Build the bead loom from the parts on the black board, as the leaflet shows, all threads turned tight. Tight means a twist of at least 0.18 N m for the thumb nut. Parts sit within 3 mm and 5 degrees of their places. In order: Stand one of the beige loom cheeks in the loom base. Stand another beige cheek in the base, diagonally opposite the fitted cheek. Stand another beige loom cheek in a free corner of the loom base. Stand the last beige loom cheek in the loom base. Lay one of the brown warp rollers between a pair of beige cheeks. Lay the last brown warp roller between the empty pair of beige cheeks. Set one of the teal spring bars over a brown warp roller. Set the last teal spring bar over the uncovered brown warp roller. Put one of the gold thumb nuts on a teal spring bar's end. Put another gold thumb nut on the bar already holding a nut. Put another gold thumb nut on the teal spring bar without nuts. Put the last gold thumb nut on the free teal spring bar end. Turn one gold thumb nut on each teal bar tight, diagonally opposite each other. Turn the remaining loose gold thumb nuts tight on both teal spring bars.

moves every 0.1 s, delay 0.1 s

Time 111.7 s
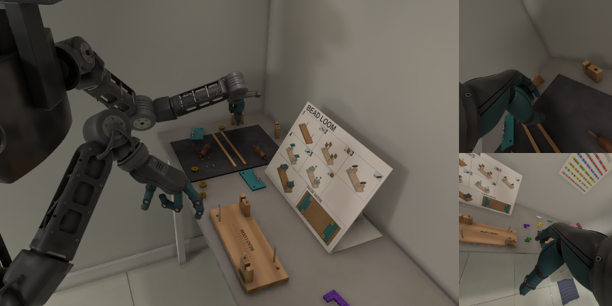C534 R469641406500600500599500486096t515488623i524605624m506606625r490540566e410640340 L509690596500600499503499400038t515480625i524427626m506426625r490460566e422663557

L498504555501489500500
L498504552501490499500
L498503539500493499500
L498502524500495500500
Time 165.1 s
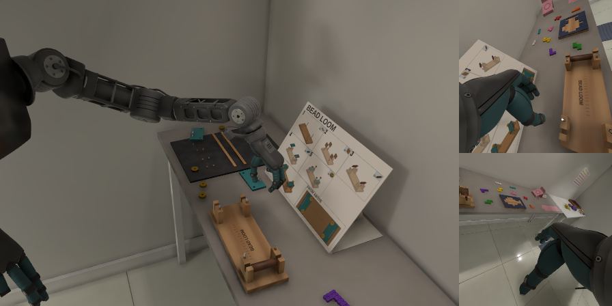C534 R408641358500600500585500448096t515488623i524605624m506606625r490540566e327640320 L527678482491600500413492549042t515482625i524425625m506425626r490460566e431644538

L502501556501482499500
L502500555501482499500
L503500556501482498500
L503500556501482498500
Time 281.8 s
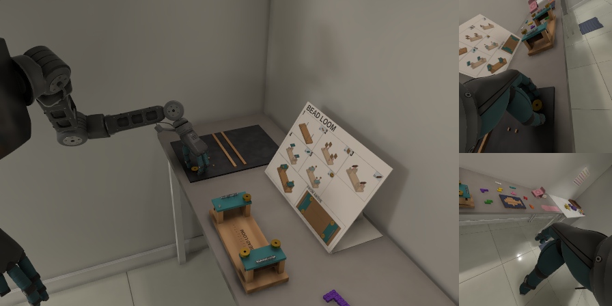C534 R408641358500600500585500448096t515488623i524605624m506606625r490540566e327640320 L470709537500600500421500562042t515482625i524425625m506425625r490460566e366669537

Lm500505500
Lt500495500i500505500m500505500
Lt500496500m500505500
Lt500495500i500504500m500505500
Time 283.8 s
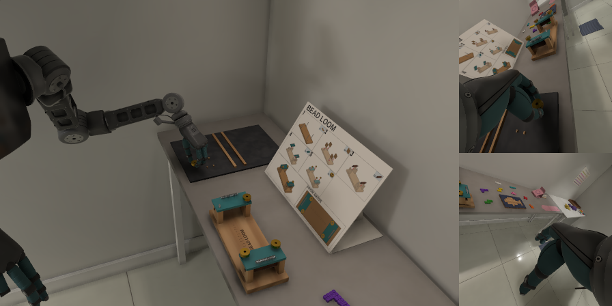C534 R408641358500600500585500448096t515488623i524605624m506606625r490540566e327640320 L470699536500600500421500561019t515470624i523435625m506436625r490459558e366668539

L510460472500494500500r500499499
L514474459500492500500e518507493
L516487451500490500500
L518496448499489500500r500499499
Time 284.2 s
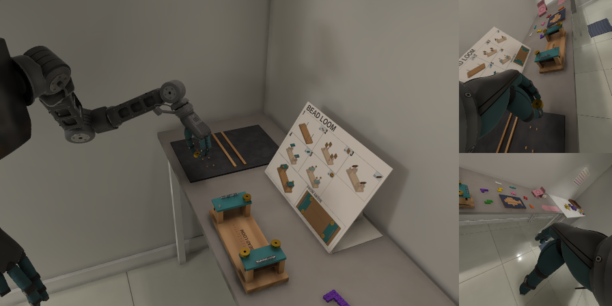C534 R408642358500600500585500448096t515488623i524605624m506606625r490540566e327640320 L474684523500600500416500554019t515470624i523435625m506436625r490458557e371668540

L518499447499489500500
L518499447500490500500
L517500447500490500500
L517500447500489500500
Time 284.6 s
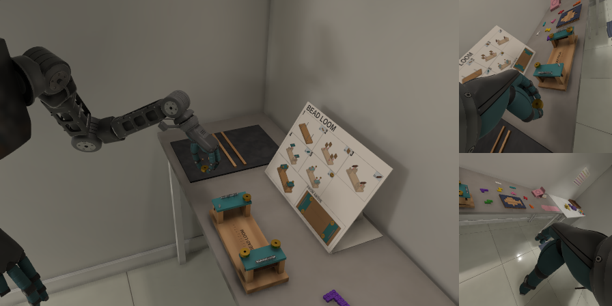C534 R408641358500600500585500448096t515488623i524605624m506606625r490540566e328640320 L483684499500600500408500539019t515470624i523435625m506436625r490457556e383673531

L517500447499489500500
L518499448499490500500e527508466
L517500449500490499500
L514501458500492499500
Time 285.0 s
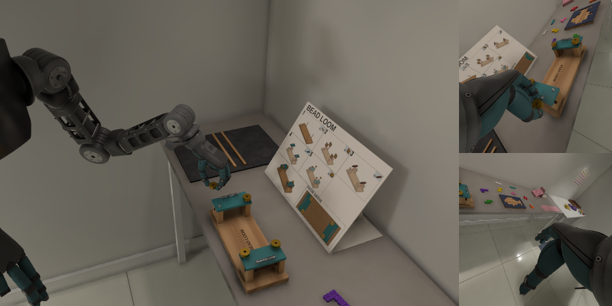C534 R408641358500600500585500448096t515488623i524605624m506606625r490540566e327640320 L489684480499600499403500526019t515470624i523435625m506436625r490457556e391676521

L508504473500495500500
L504505487500497500500
L502504494
L501503497
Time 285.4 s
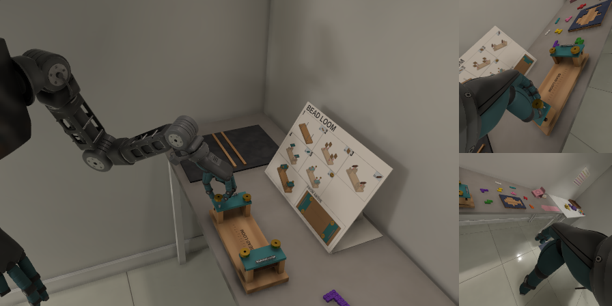C534 R408641358500600500585500448096t515488623i524605624m506606625r490540566e327640320 L493685469500600499402500518019t515470624i523435625m506436625r490457556e397677512

hold
L500501500
hold
hold
hold
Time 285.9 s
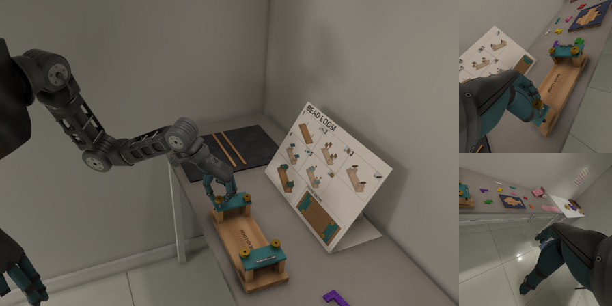C534 R408641358500600500585500448096t515488623i524605624m506606625r490540566e327640320 L493686469500600499402500519019t515470624i523435625m506436625r490457556e397677512

L501502500499499499500
L501504501498499498500
L500506501
L500505500500500499500
L501504500
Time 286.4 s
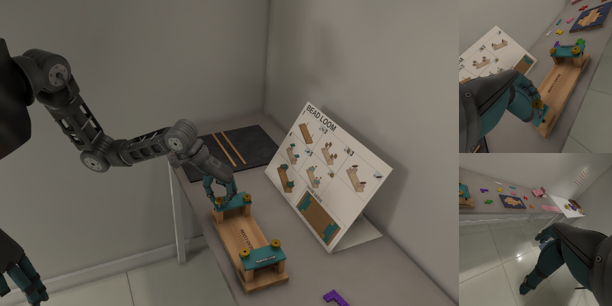C534 R408641358500600500585500448096t515488623i524605624m506606625r490540566e327640320 L493687469502600497402502518019t515470624i523435625m506436625r490457556e395677512

L501503500
L500503500
L500504500
L500505500
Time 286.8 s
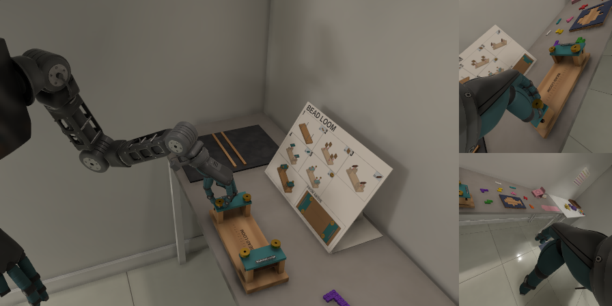C534 R408641358500600500585500448096t515488623i524605624m506606625r490540566e327640320 L493689469502600498402502518019t515470624i523435625m506436625r490457556e394678512

L500505500
L500503500
hold
hold
L500502500t500496499i500502499m500502499
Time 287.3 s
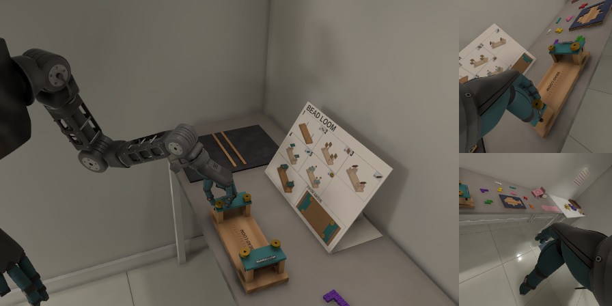C534 R408641358500600500585500448096t515488623i524605624m506606625r490540566e327640320 L493691469502600498402503518020t515471624i524436625m506437625r490457556e394678512

Lt500499500i500499500m500500501
Lt500502500i500498500m500498500
Lt500504500i500495500m500495500
Lt500507499i500492500m500491499r500501502
Lt500507500i500494500r500502506
Lt500504500m500496500r500502508
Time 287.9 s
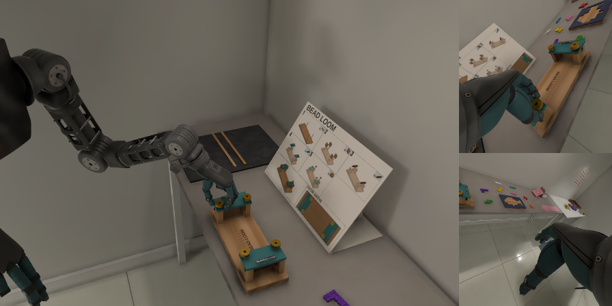C534 R408641358500600500585500448096t515488623i524605624m506606625r490540566e327640320 L493691469502600498402502518032t515476624i524429625m506430625r490458557e394678512

Lr500502506
Lr500501504
Lr500500503
L500499500
hold
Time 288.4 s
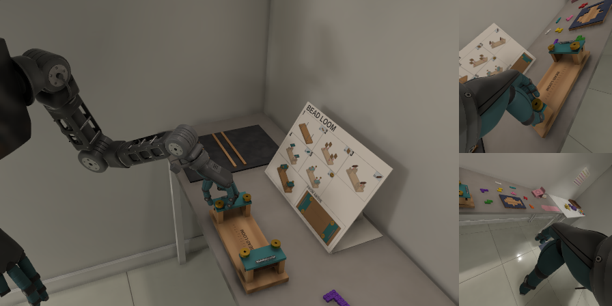C534 R408641358500600500585500448096t515488623i524605624m506606625r490540566e327640320 L493691469502600498402502518036t515479624i524428625m506428625r490460565e394678512

L500492500
L500479500
L501464500
L501452500
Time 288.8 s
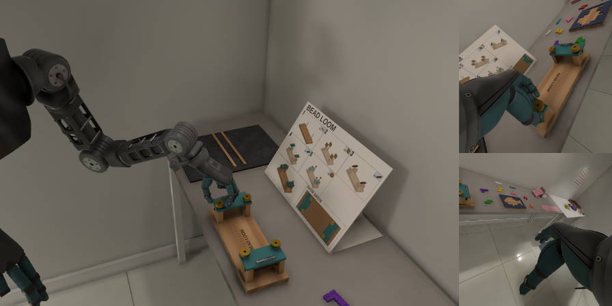C534 R408641358500600500585500448096t515488623i524605624m506606625r490540566e327640320 L493685469502600498402502518036t515479624i524428625m506428625r490459566e397677512

L500446497500501500500
L497445492500503500500
L493453481500506501500
L487465466500511501500
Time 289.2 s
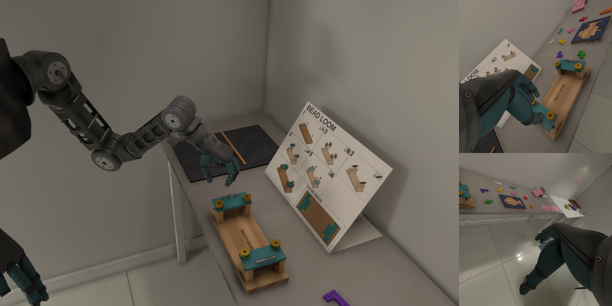C534 R408641358500600500585500448096t515488623i524605624m506606625r490540566e327640320 L493666467502600498402503519036t515479624i524428625m506428625r490459566e407674510

L483479454501515501500
L481491449500516500500
L480498447500517500500
L480501447500517500500
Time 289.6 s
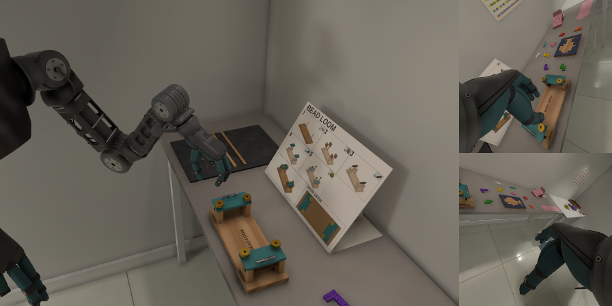C534 R408641358500600500585500448096t515488623i524605624m506606625r490540566e327640320 L487656450501600498407502537036t515479624i524428625m506428625r490459566e415671502

L480501446500517501500
L480500446500518501500
L480500447500518500500
L480500447500517500500e511492481
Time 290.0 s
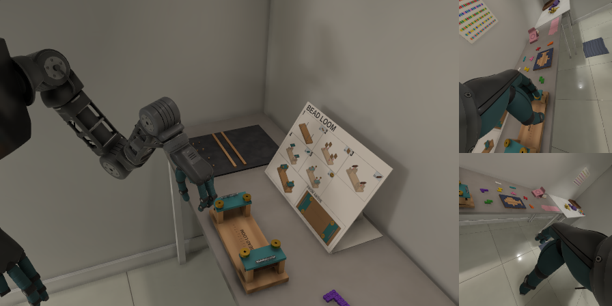C534 R408641358500600500585500448096t515488623i524605624m506606625r490540566e327640320 L478656428500600499420501559036t515479624i524428625m506428625r490459566e418670493

L480500447500517500500e515489484
L481500447500517500500e519486486
L481500447500517500500e518485483
L481500447500517501500e519482482
